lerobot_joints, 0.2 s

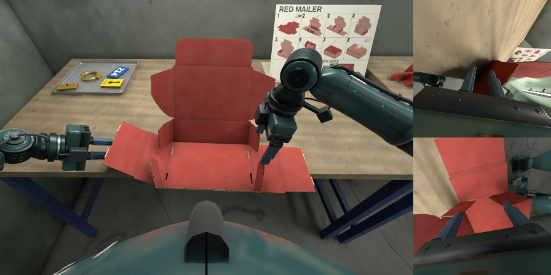R joints 63 40 -61 110 76 -100 155, 432 -145 883, 2 11 -99, -100 5 -1, 92. L joints 31 74 -53 101 -49 37 -150, 458 260 829, 38 -76 -53, 47 -33 82, 28. Torso joints 339. Base. Head 0 48. Camera 107 0 1266, 67 0 -74, 0 -100 0
{"right_j1.pos": 62.7, "right_j2.pos": 39.9, "right_j3.pos": -60.8, "right_j4.pos": 109.6, "right_j5.pos": 75.6, "right_j6.pos": -100.3, "right_j7.pos": 155.4, "right_grip.pos": 83, "left_j1.pos": 31.2, "left_j2.pos": 73.8, "left_j3.pos": -53.4, "left_j4.pos": 101.4, "left_j5.pos": -49.0, "left_j6.pos": 37.0, "left_j7.pos": -150.3, "left_grip.pos": 26, "t1.pos": 339.4, "forward.pos": 0.0, "left.pos": 0.0, "turn_left.pos": 0.0, "pan.pos": 0.0, "tilt.pos": 47.9}

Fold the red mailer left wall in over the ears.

{"right_j1.pos": 61.6, "right_j2.pos": 39.8, "right_j3.pos": -61.7, "right_j4.pos": 109.2, "right_j5.pos": 74.7, "right_j6.pos": -99.7, "right_j7.pos": 155.3, "right_grip.pos": 52, "left_j1.pos": 31.4, "left_j2.pos": 73.7, "left_j3.pos": -53.4, "left_j4.pos": 101.3, "left_j5.pos": -49.2, "left_j6.pos": 37.1, "left_j7.pos": -150.1, "left_grip.pos": 26, "t1.pos": 338.8, "forward.pos": 0.0, "left.pos": -0.1, "turn_left.pos": 0.0, "pan.pos": 0.0, "tilt.pos": 47.9}
